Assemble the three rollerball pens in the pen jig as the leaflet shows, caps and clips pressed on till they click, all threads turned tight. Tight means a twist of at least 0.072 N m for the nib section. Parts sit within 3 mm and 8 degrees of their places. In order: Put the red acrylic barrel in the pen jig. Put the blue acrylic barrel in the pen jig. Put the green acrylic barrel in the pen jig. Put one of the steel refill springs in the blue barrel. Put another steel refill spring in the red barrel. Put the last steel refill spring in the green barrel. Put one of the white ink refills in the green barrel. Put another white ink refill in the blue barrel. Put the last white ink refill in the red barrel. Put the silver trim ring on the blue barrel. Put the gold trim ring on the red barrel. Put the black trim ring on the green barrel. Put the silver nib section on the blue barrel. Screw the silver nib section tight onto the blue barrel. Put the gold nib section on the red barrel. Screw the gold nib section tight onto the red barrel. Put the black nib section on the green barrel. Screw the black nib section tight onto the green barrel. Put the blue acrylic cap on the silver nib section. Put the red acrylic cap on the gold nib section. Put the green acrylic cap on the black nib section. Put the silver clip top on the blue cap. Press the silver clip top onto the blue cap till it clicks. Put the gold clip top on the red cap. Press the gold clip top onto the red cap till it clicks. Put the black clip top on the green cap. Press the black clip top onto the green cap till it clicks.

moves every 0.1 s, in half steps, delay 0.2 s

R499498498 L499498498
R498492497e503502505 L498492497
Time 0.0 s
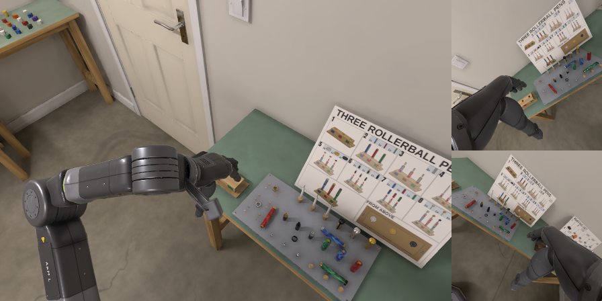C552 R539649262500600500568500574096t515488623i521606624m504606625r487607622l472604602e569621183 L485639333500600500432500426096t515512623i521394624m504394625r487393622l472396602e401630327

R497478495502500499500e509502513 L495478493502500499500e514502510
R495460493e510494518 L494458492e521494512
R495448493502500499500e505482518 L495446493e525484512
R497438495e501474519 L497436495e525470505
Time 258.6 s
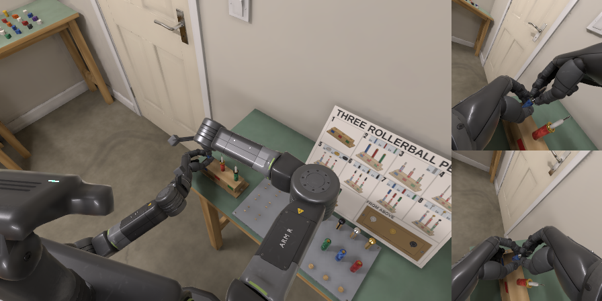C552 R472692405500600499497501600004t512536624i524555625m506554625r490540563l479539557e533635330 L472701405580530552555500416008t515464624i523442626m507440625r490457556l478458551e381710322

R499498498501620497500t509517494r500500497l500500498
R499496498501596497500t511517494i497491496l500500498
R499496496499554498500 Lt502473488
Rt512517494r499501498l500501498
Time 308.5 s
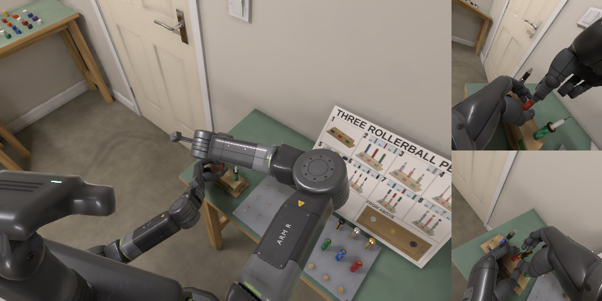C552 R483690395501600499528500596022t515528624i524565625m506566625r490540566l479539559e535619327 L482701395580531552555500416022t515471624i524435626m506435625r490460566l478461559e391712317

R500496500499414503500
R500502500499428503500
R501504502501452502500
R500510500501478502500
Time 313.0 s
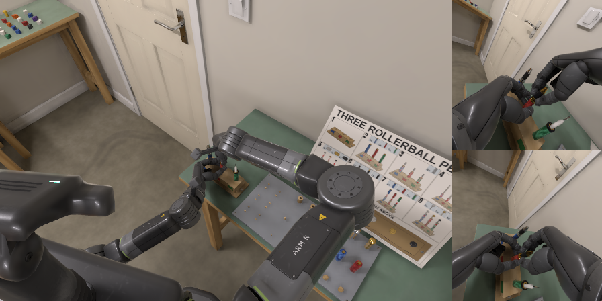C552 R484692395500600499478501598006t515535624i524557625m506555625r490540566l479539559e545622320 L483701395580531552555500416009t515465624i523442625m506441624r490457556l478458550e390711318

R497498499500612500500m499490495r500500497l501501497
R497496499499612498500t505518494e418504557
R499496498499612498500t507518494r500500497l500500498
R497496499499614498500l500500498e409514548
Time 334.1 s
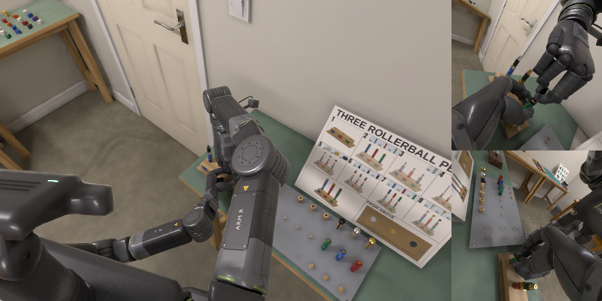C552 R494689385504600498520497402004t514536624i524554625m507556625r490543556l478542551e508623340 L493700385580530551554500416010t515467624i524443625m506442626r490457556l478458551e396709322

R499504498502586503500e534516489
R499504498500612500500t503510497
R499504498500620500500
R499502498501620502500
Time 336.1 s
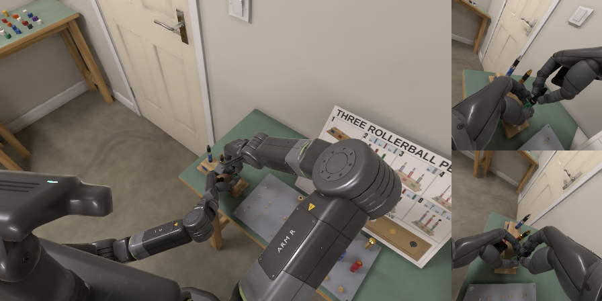C552 R494690384500600500456500590004t514535624i524554625m507556625r490543556l478542551e539593312 L493700385580530551554500416010t515467624i524443625m506442626r490457556l478458551e396709322

R499502498500534500500e523530499
R499502498500540500500e530546501
R499502498500564500500e520546511
R497502499500590500500e511560526
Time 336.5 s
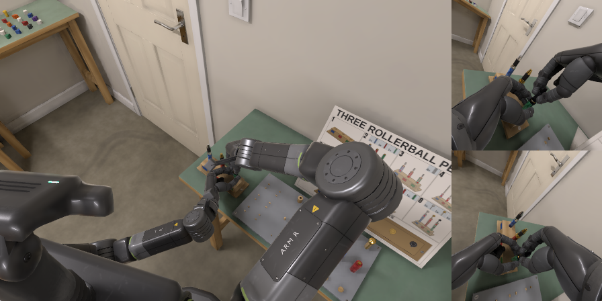C552 R494690384500600500476500597004t515535624i524554625m507555625r490543556l478542551e540595312 L493700385580530551554500416010t515467624i524443625m506442626r490457556l478458551e396709322

R497502499500610500500e486554546
R499502498500618500500
R497502499499620498500 Lt500490498m500509496
R497502499499620498500e417510569
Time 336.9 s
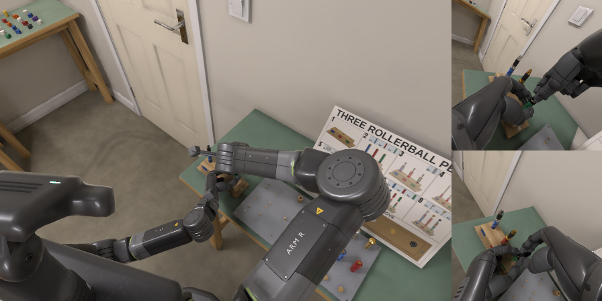C552 R494690385499600500534500594004t515535625i524554625m507556625r490543556l478542551e542605316 L494700385580530552554500416010t515467624i524443625m506442626r490457556l478458551e396709322

R496502498499620498500
R498502497499622498500 L499498498500500500500
R498502497499622498500e429538551
R499502498499622498500e432532542
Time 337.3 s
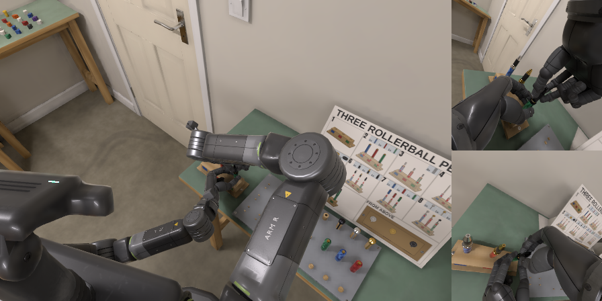C552 R494690385499600500591500542004t515535624i524554625m507556625r490543556l478542551e529607328 L493700385580530552554500416010t515467624i524443625m507442626r490457556l478458551e396709322

R498502497499620498500
R498502497500618500500e450538530
R498502497500596500500
R499500498500568500500
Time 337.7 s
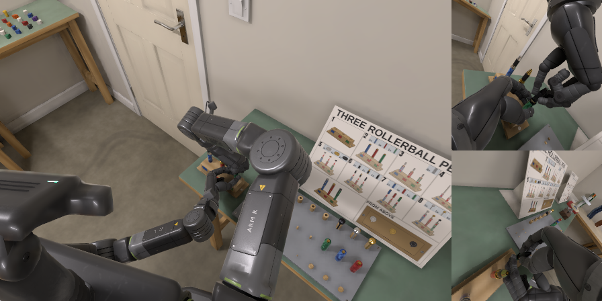C552 R494690385500600500594500465004t516536624i524554625m507556625r490543556l478542551e516614336 L493700385580530552554500416010t515467624i524443625m507442626r490457556l478458551e396709322

R498502497497548499500e478514510
R498502497497542499500e458478507
R498502497500542500500e441454506
R499500498502538499500e442456504
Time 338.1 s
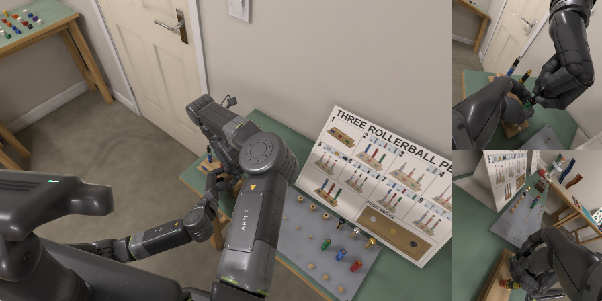C552 R494690385500600499569499428004t516536624i524554625m507556625r490543556l478542551e511619339 L493700385580530552554500416010t515467624i524443625m507442626r490457556l478458551e396709322

R499500498503524501500 Lt501489497m499508497
R499502498500510500500
Rt501511496i498495498
L501498497
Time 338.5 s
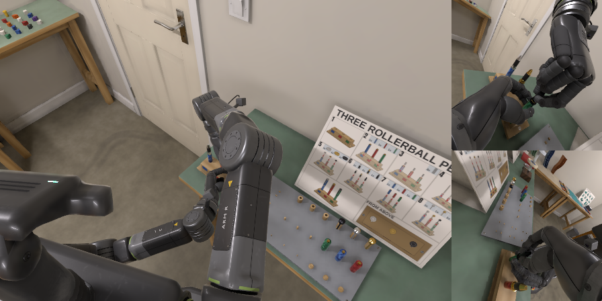C552 R494690385501600500553500415004t516536624i524554625m507556625r490543556l478542551e502611339 L493700385580530552554500416010t515467624i524443625m506442626r490457556l478458551e396709322

hold
hold
R499500498500496500500t501507498i499496499m500497499
R499500498500494500500t500501500i500499500m500499500
R499502498500490500500t500499500i500501500m500501500
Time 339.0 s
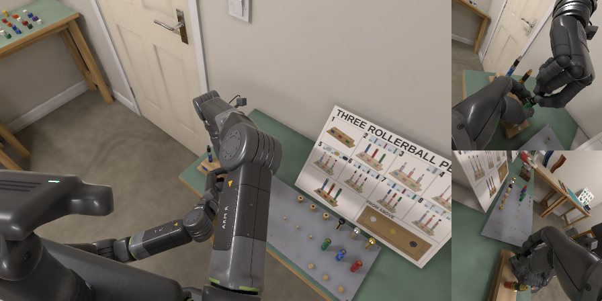C552 R494690385501600500553500415004t515536624i524555625m507556625r490543556l478542551e502612339 L493700385580530552554500416010t515467624i524443625m506442626r490457556l478458551e396709322

R499502498500482500500t500498500i500501500m500502500e512506499
R499502498500448500500t500498500i500502500m500502500e529502492
R501500497499410503500t500498500i500503500m500503500e544490487
R499496498501386502500t500496500i500506500m500506500r500499502l500499501e555482482
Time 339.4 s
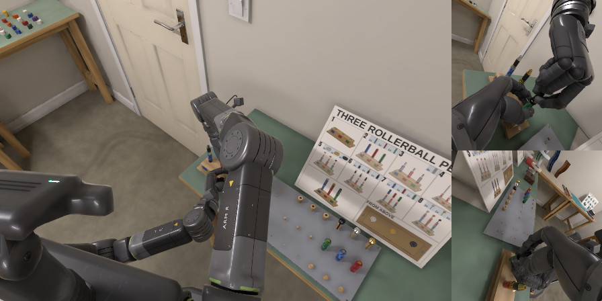C552 R494690385501600500561499420008t515534624i524557625m507557625r490543556l478542551e502611339 L493700385580530552554500416010t515467624i524443625m506442626r490457556l478458551e396709322

R499498496500382500500t500497500m500505500r500497504l501497503e566490476
R499496498502382499500r500498507l501498505e578502473
R500498500500382500500l500499503
R500496500500382500500r500500504l500500502
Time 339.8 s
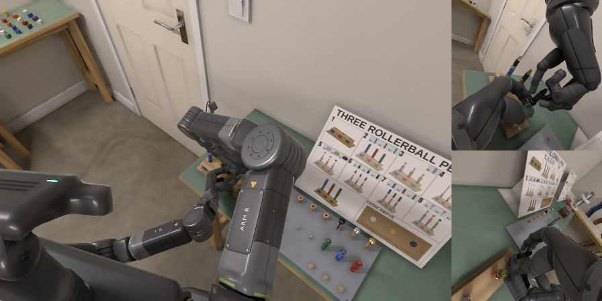C552 R494690384500600499598500482017t515530624i524562625m507563625r490541559l479540553e513609336 L493700384580530552554500416010t515467624i524443625m506442626r490457556l478458551e396709322

R499496498500382500500l500499502
R501498497502382499500r500500502e578484444
R499498498501382502500r500500502l500500502
R501498497501382502500e579492431
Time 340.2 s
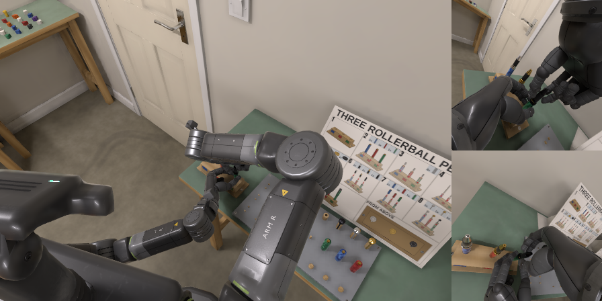C552 R494690385500600499582500557018t515530624i524563625m507563625r490540564l478539557e527607329 L493700385580530552554500416010t515467624i524443625m506442626r490457556l478458551e396709322

R501498497500384500500l501500501
R502498499500390500500l501500501
R500498500500402500500e545504452
R500500500499414503500
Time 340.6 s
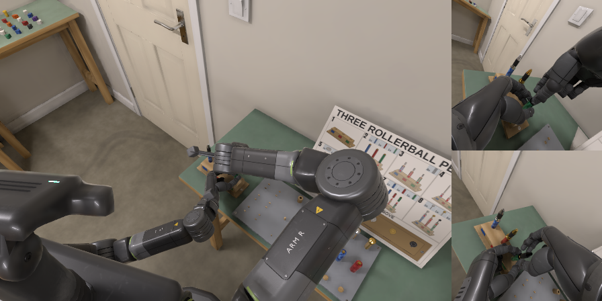C552 R494690384501600500518500598018t515530624i524563625m507563625r490540566l479539559e542606316 L493700385580530552554500416010t515467624i524443625m506442626r490457556l478458551e396709322

R501498502501428502500e509488482
R501498502501438502500e513504487
R501496502500442500500e525540487
R498498501500440500500e538582488 Le499502498
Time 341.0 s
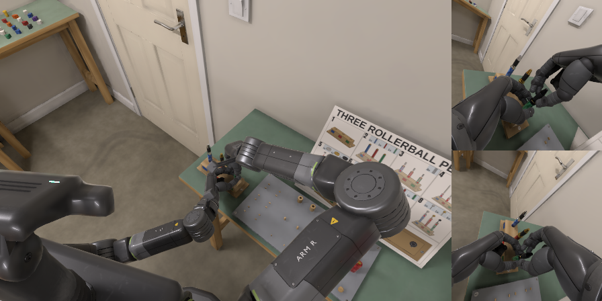C552 R494690384501600500463501593018t515530624i524563625m507563625r490540566l479539559e548606310 L494700385580530552554500416010t515467624i524443625m506442626r490457556l478458551e396709322

R500498500500434500500e534604493
R500498500500428500500e521610502
R499498498500420500500e505608514
R499498498500404500500
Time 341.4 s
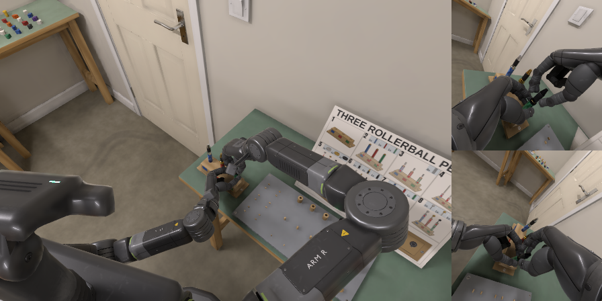C552 R494690385501600500429501571018t515530624i524563625m507563625r490540566l479539559e554618308 L494700385580530552554500416010t515467624i524443625m506442626r490457556l478458551e396709322

R499498498500390500500 Lt502489496i499504499m500508496
R497498499501382502500
R494498499500380500500
R494498499500380500500e408504585
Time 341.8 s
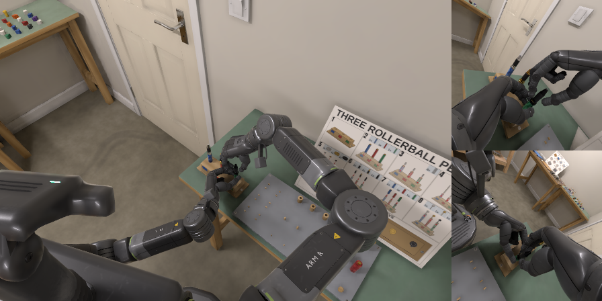C552 R495690384500600500401501514018t515530624i524563625m507563625r490540566l479539559e551634313 L494700385580531552554500416010t515467624i524443625m506442626r490457556l478458551e396709322

R497498499499378498500e395486584
R498496501501380497500
R497496499501378497500
R497496499501378497500e400484549
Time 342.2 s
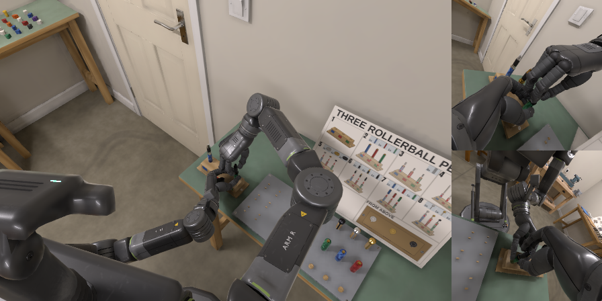C552 R494691384499600500421499439018t515530624i524563625m507563625r490540566l479539559e535637328 L494700385580530552554500416010t515467624i524443625m507442626r490457556l478458551e396709322

R499496498502380496500e417464538
R500494500502380496500e434448524
R500494500502390496500
R500496500499426496500
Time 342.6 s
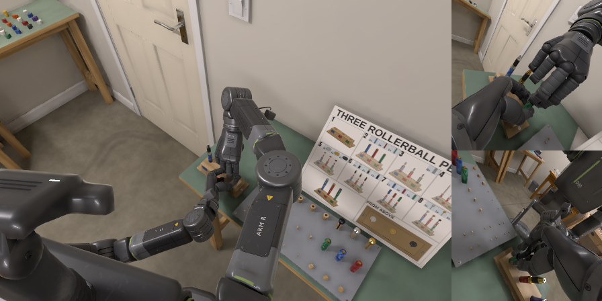C552 R494690384498600500487500401018t515530624i524563625m507563625r490540566l479539559e518634338 L493700385580530552554500416010t515467624i524443625m507442626r490457556l478458551e396709322

R502498499501468497500
hold
R502498499
hold
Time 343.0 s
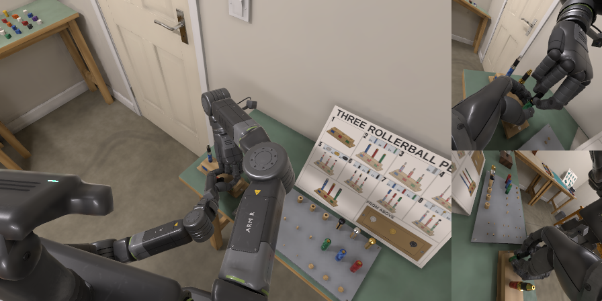C552 R494690384500600500530500405018t515530624i524563625m507563625r490540566l479539559e512628340 L493700385580530552554500416010t515467624i524443625m507442626r490457556l478458551e396709322

hold
Ri500499500
R499498498500504500500t500505500i500495500m500495500
R499498498500506500500
R499498498500508500500t500505500i500494500m500495500
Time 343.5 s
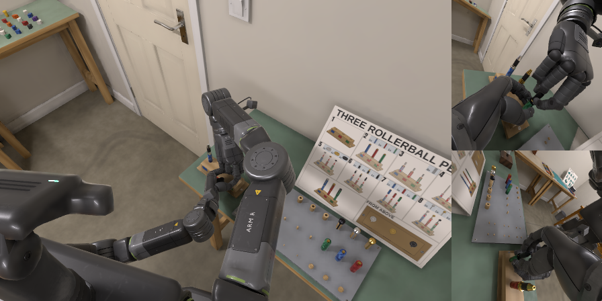C552 R494690385500600500529500404018t515530624i524563625m507563625r490540566l479539559e512628340 L493700385580530552554500416010t515467624i524443625m507442626r490457556l478458551e396709322

R499498498500508500500t500505500i499494500m500495500
R499498498500510500500i499494500m500495500
R499498498500518500500t500499500i499499500m500497500e499496498
R499498498502552499500t500505498i499497498m499498498
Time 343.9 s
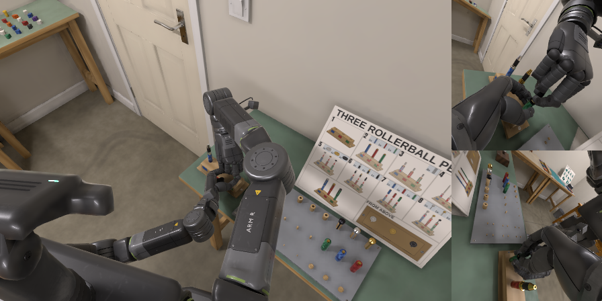C552 R494690385500600500525500403007t515535625i524557626m507558625r490540566l479539559e512629340 L493700385580530552554500416010t515467624i524443625m507442626r490457556l478458551e396709322

R499498498502588499500t501510497i499496498m499497498r500500497l500501498
R501498497500612500500t502514495i499494497m499496497
R501498497501618502500t502513496i499494498m500496498r500500497l501500497e571508473
R501498497501618502500m500495498r500500497l501500498
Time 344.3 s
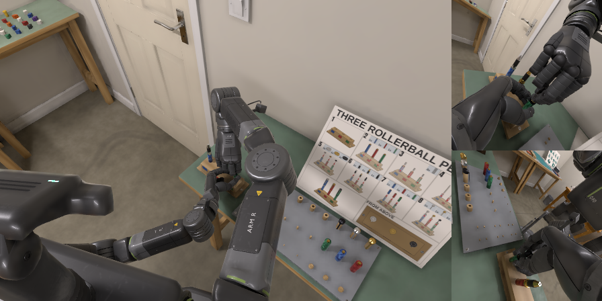C552 R494690385501600500494500400006t514535624i524556625m506556625r490541565l479539559e514630339 L493700385580530552554500416010t515467624i524443625m507442626r490457556l478458551e396709322

R499496498500618500500l501500498
R498496497500618500500i498493498r500500497l500500498e601494435
R498496497501618502500
R498496497503618501500r500500497l500500498e593476419
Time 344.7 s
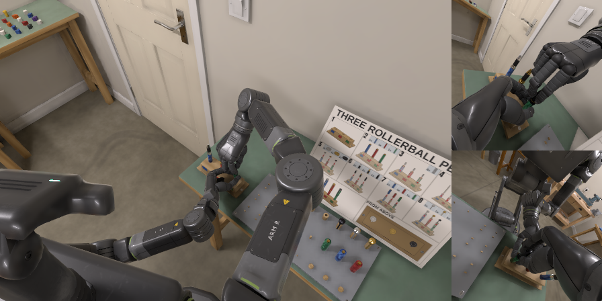C552 R494690385501600500425501433004t514537624i524556626m506556625r490540562l479539556e530631332 L493700385580530552554500416010t515467624i524443625m507442626r490457556l478458551e396709322

R499496498503618501500
R497496499503612501500e560454428
R497498499501608502500r499501498l500501498
R497496499501596502500 Lt501490498m499509496
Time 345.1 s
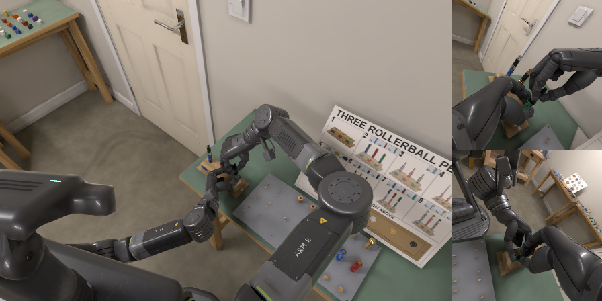C552 R494690385501600499400501506004t514536624i524555626m506556625r491540559l479539553e547627318 L494700385580530552554500416010t515467624i524443625m507441626r490457556l478458551e396709322

R496496498501580502500e499424477 Le503500498
R496496498503570501500
R496496501502564499500t503512497r500502499l500501499
R496496501500554500500
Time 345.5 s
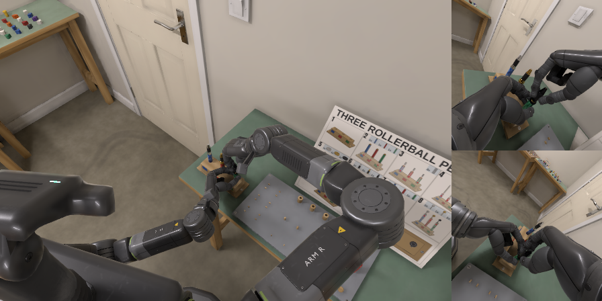C552 R494690384500600499424501565004t514536624i524555626m506556625r490541557l479540551e552616309 L494700385580530552554500416010t515467624i524442626m506441626r490457556l478458551e396709322

R497496499500544500500
R498498497500540500500e447440515
R498498497500538500500
R497498499500540500500e512514499
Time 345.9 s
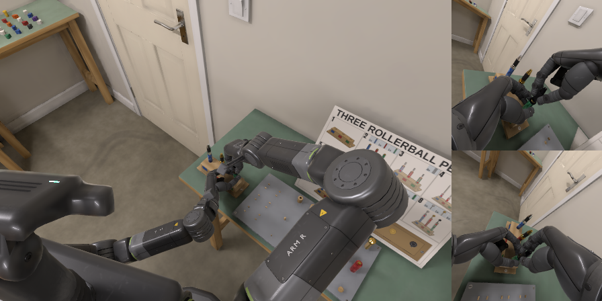C552 R494690385500600500452500588004t514536625i524555626m506556625r490543556l478541551e542597311 L493700385580530552554500416010t515467624i524442626m506441626r490457556l478458551e396709322

R497498499500546500500e530540498
R497498499500568500500e539568504
R497498499500590500500e522570521
R498498501500608500500
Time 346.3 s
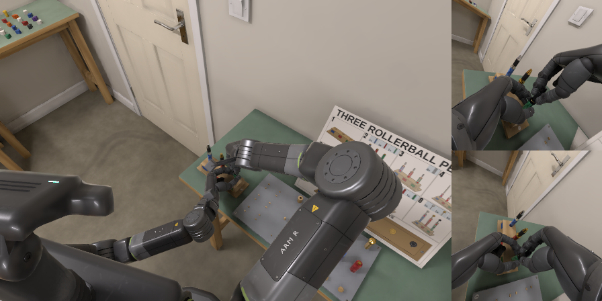C552 R494690384500600500477500597004t514536625i524555626m506556625r490543556l478541551e541596312 L494700385580530552554500416010t515467624i524442626m506441626r490457556l478458551e396709322

R498496501500614500500
R497496499500618500500e427506567
R496496498499620498500
R496498498499618498500e415510563
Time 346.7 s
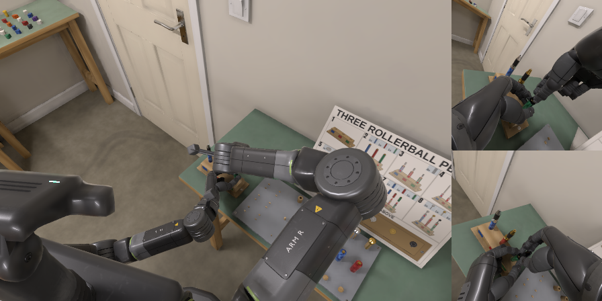C552 R494690385499600500541500591004t514536625i524555626m506556625r490543556l478541551e540606318 L494700385580530552554500416010t515467624i524442626m506441626r490457556l478458551e396709321

R496498498499618498500
R498498497499620498500
R498498497497620499500
R498498497497618499500
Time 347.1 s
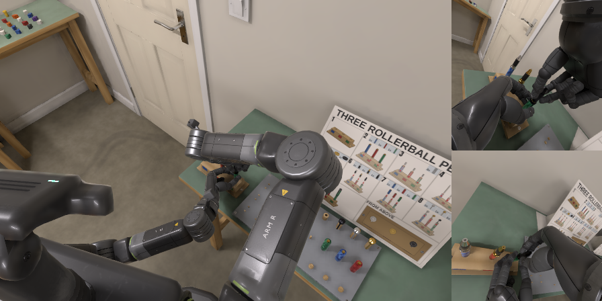C552 R494690385500600501593500536004t514536625i524555626m506556625r490543556l478541551e526608330 L494700385580530552554500416010t515467624i524442626m506441626r490457556l478458551e396709321

R498498497498614501500
R498498497500594500500
R499498498500568500500
R498498497499550498500e478508507
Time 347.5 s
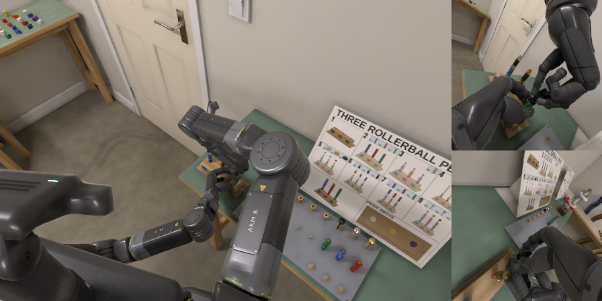C552 R494690385500600500592500460004t514536625i524555626m506556625r490543556l478541551e516617337 L494700385580530552554500416010t515467624i524443626m506442626r490457556l478458551e396709321

R498498497500544500500e460470508
R498498497500544500500e438446509
R497496499500534500500e445452501
hold
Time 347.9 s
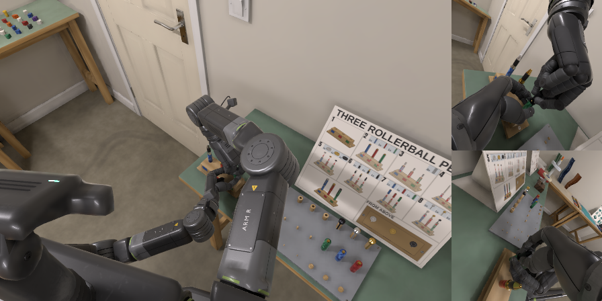C552 R494690384500600500568499427004t514536625i524555626m506556625r490543556l478541551e511619339 L494700385580530552554500416010t515467624i524443625m506442626r490457556l478458551e396709321

Rt504512495m500496498
R501496497
hold
Rt502508498i499495498m500497499
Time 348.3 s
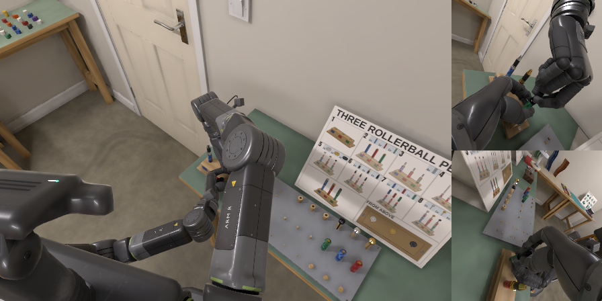C552 R494690385501600500557499418004t515536625i524555626m506556625r490543556l478541551e504613339 L493700385580530552554500416010t515467624i524443625m506442626r490457556l478458551e396709321

R499498498500498500500t500502500i500499500m500499500
R499498498500494500500t499499500i500501500m500501500e509504496
R499498498501490502500t500499500i500502500m500502500e511502498
R501498497501476502500t500498500i499502500m500502500
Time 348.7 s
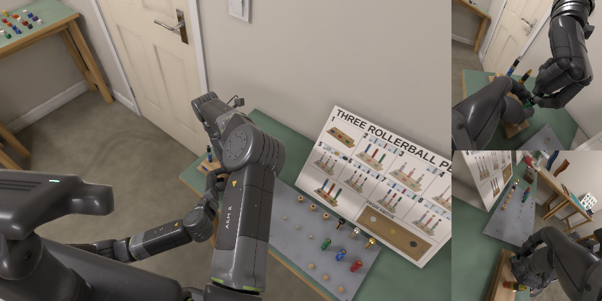C552 R494690385500600499557499418005t515535624i524556626m506556626r490543556l478541551e504613339 L493700385580530552554500416010t515467624i524443625m506442626r490457556l478458551e396709321

R499496498502440499500t500498500i500502500m500503500 Lt500490497
R499496498500406500500t500495500i500507500m500506500r500499502l500499501e531476486
R499496498500388500500t500496500i500506500r500497503l500499503e555488482
R502498499500384500500t500498500m500503500r500498506l501498506e578502476
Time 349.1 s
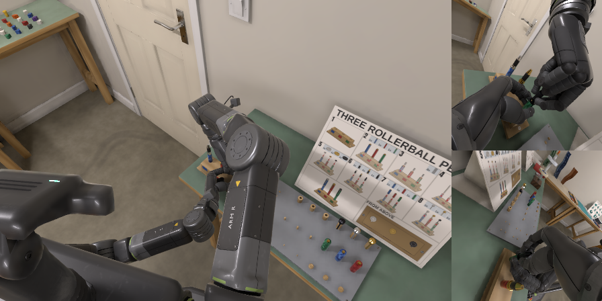C552 R494690385500600500571500430010t515533625i524558626m506559626r490543556l478541551e505611339 L493700385580530552554500416010t515467624i524443625m506442626r490457556l478458551e396709321

R499500498500382500500i500501500r500499504l500500504e582506471
R499496498502382499500i500499499r500500503l500500503
R499498498502384499500r500500502l500500502
R500496500503384501500r500500502
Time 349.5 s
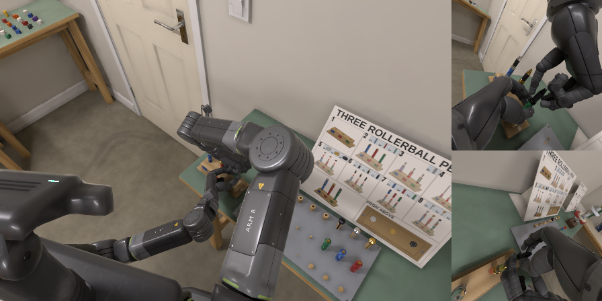C552 R494690385500600499600500499019t515530625i524564626m506563626r490540561l478540555e518610334 L493700385580530552554500416010t515467624i524443625m506442626r490457556l478458551e396709322

R499498498500382500500r500500502l501500502
R501498497500382500500r500500502e580492436
R499498498500382500500r500500502l500500502
R502498499500386500500r500500502e572500431
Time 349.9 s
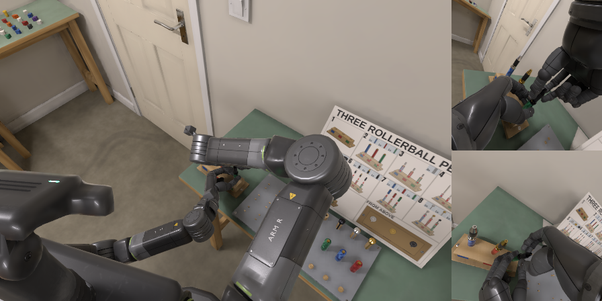C552 R494690385500600500572500569018t515530625i524563625m506563626r490540564l478540558e533607325 L493700385580530552554500416010t515467624i524443625m506442626r490457556l478458551e396709322

R502498499501396502500l500499501
R502498499499404503500
R500498500498416501500e520492472
R499496503500430500500
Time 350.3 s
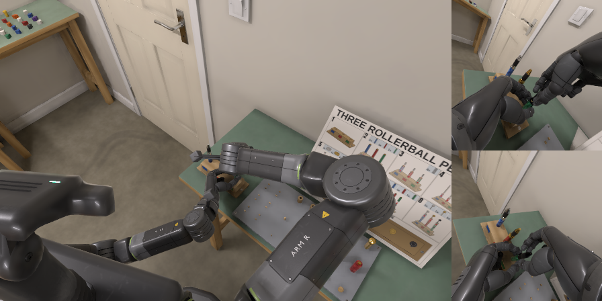C552 R494690384501600500504500600018t515530625i524563625m506563626r490540566l478539559e546607313 L494700385580530552554500416010t515467624i524443625m506442626r490457556l478458551e396709322

R499496503501440502500e515518490
R500498500501442502500e531556486
R500498500500436500500e535590491
R500498500500430500500e528606498
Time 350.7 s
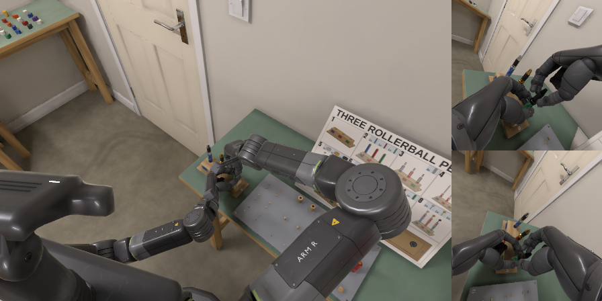C552 R494690384501600499456501590018t515530625i524563625m506563626r490540566l478539560e549607309 L493700385580530552554500416010t515467624i524443625m506442626r490457556l478458551e396709322

R500496500500424500500e515608504
R499498498500416500500e496604519
R499498498500400500500
R497500499500388500500
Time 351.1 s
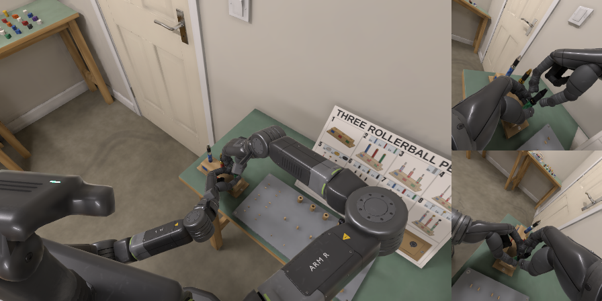C552 R494690385500600499422501562018t515530625i524563625m506563626r490540566l478539560e555625308 L494700385580531552554500416010t515467624i524443625m506442626r490457556l478458551e396709322

R497498499501382502500e431524576
R494498499500380500500
R496498498500380500500e404494583
R497498499501380497500 Lt501489497m499508497
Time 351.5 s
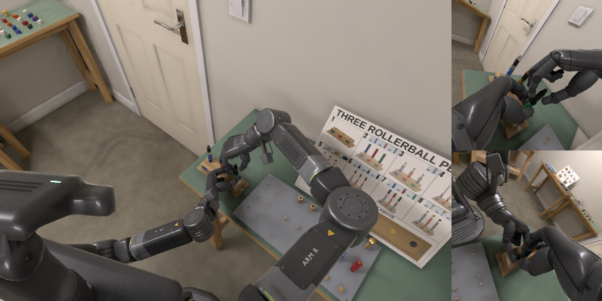C552 R494690384500600500400500497018t515530625i524563625m506563626r490540566l478539560e547637318 L494700385580530552554500416010t515467624i523443625m506442626r490457556l478458551e396709322

R498496501501382497500e394482568
R497496499501382497500
R499496498501382497500e408476546
R500496500502380496500e422460534
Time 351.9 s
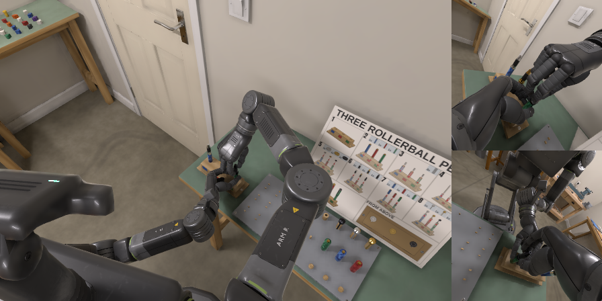C552 R494691384499600500432499427018t515530625i524563625m506563626r490540566l478539560e529637332 L494700385580530552554500416010t515467624i524443625m506442626r490457556l478458551e396709321

R501494502502382496500e440450522
R500494500502404496500
R502496499501446497500
R502496499501482497500
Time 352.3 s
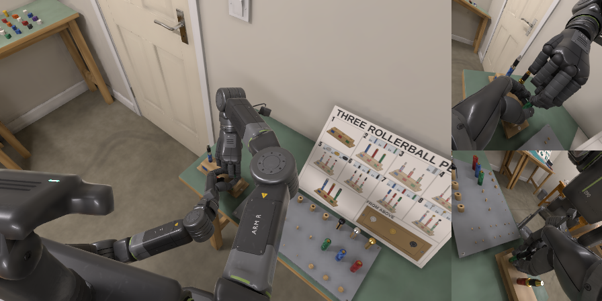C552 R494690384499600500503500400018t515530625i524563625m506563626r490540566l478539560e514630339 L493700385580530552554500416010t515467624i524443625m506442626r490457556l478458551e396709321

hold
R500498500
hold
hold
